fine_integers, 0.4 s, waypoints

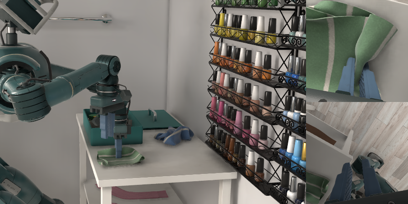R 318 -340 872, 0 0 -100, -71 -71 0, 18. L 395 -66 715, 0 -2 -100, 1 100 -2, 9. Base. Camera 129 -1768 1273, 22 95 -20, 98 -22 2
31814,-33971,87207,-29019,12008,49,1792,39509,-6608,71495,190,31381,-285,915,0,0,0

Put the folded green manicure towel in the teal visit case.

31849,-33985,87179,-29019,12009,61,1792,39476,-6301,74196,192,31422,-188,466,1,6,1
